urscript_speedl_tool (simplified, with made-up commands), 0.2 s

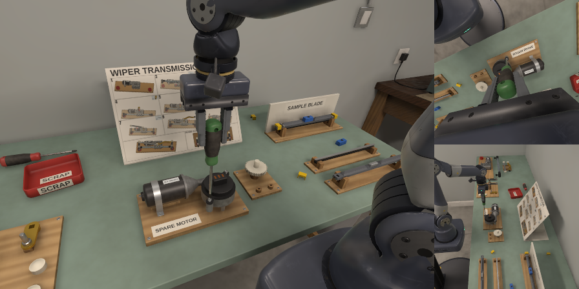R 1 252 395, 0 100 1, -96 0 -29, 32. Base. Camera 1359, 2 56 83, 100 -4 0

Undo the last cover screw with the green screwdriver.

speedl(in_tool([0.003, 0.001, 0.000, 0.04, 0.00, 2.24]), a=5)
rq_move(200)
set_base([0.000, 0.000, 0.00])
